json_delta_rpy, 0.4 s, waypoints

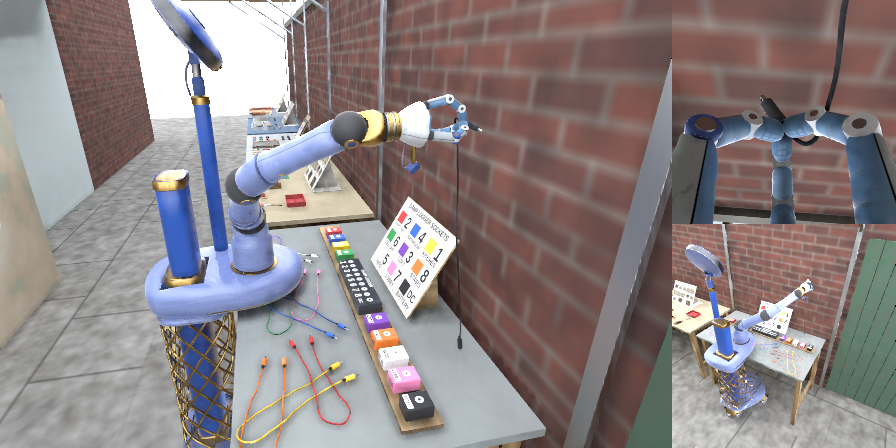R 546 -463 1490, 100 -4 3, 2 90 44, 1, tips 0 -9 131, 10 3 133, -6 2 133. Base. Camera 112 -1262 1618, 17 91 -38, 98 -19 -2

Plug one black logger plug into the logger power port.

{"arm": {"position": {"x": 0.0, "y": 0.0, "z": 0.1}, "grip": 0.02, "thumb": {"thumb_x": 0.0, "thumb_y": 9.8, "thumb_z": -7.4}, "index": {"index_x": -18.8, "index_y": -8.3, "index_z": -16.3}, "middle": {"middle_x": 19.9, "middle_y": -9.5, "middle_z": -18.2}}, "base": {"forward": 0.1, "left": 0.0, "turn_left": 0.0}}
